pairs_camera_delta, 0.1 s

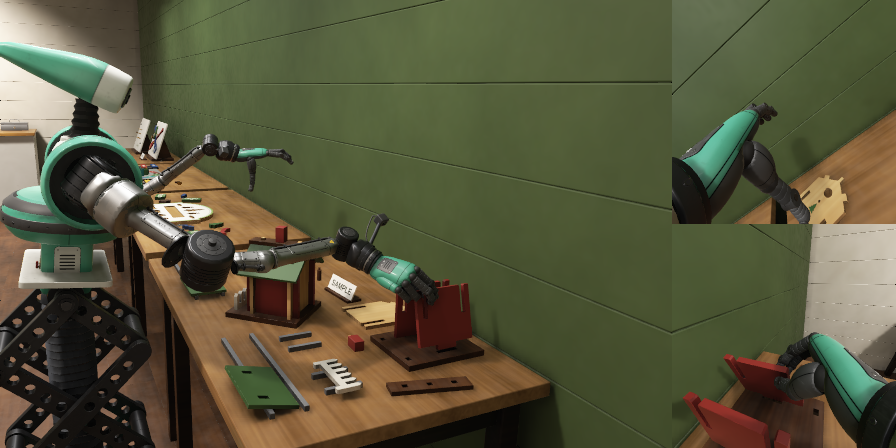R 205 162 1270, 67 69 27, 44 -8 -90, 5, tips 14 37 124, 23 57 125, 5 57 125, -10 43 56, -22 42 51. L -206 -150 1866, 51 79 35, -81 57 -11, 96, tips 15 32 111, 21 -125 111, 4 -126 112, -12 -126 109, -30 -122 88. Base. Camera 576, 2 -97 -23

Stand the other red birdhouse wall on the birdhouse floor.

R: position x=-1 y=+1 z=+1 rotation rx=-0.8 ry=+1.1 rz=-0.6 grip=-5 thumb thumb_x=+2 thumb_y=+19 thumb_z=-7 index index_x=-2 index_y=-9 index_z=-4 middle middle_x=+0 middle_y=-10 middle_z=-4 ring ring_x=+0 ring_y=+0 ring_z=+1 little little_x=+1 little_y=-1 little_z=+1 | L: position x=+0 y=+0 z=+0 thumb thumb_x=+0 thumb_y=+0 thumb_z=-1 index index_x=+0 index_y=+0 index_z=+0 middle middle_x=+0 middle_y=+0 middle_z=+0 ring ring_x=+0 ring_y=+0 ring_z=+0 little little_x=+0 little_y=+0 little_z=+0 | base forward=+0 left=+0 turn_left=+0.0
